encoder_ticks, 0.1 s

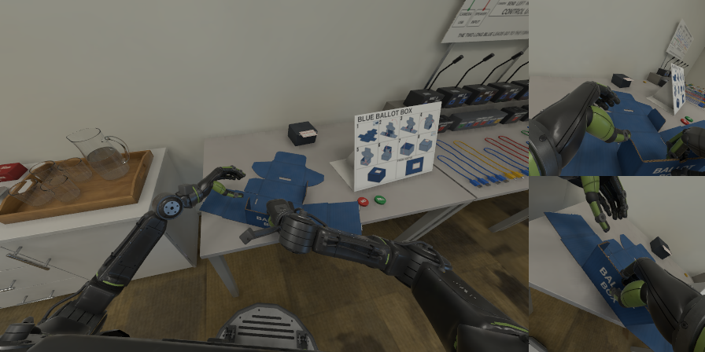R joints 43 24 -72 127 10 -95 66, 388 -4 58, 12 4 -99, 96 23 13, 0, tips 18 45 122, 21 58 127, 3 51 123, -12 46 120, -27 48 109. L joints 8 34 -15 113 67 -34 28, 488 110 126, 18 -86 -48, -95 -4 -30, 58, tips 15 -8 125, 21 -79 125, 4 -82 125, -12 -80 122, -28 -82 110. Torso joints 363. Base. Head 3 46. Camera 100 6 573, 69 4 -72, 6 -100 0
2539,2320,1230,3496,2161,972,2801,0,18,45,122,21,58,127,3,51,123,-12,46,120,-27,48,109,2140,2440,1874,3332,2814,1663,2369,58,15,-8,125,21,-79,125,4,-82,125,-12,-80,122,-28,-82,110,363,0,0,2048,2087,2572

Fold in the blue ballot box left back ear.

2533,2323,1224,3488,2162,978,2799,0,21,78,102,18,26,111,4,43,119,-12,44,120,-27,48,109,2199,2464,1857,3287,2877,1685,2244,39,15,-16,124,21,-73,125,4,-77,124,-12,-76,122,-28,-79,109,363,0,0,2048,2087,2572
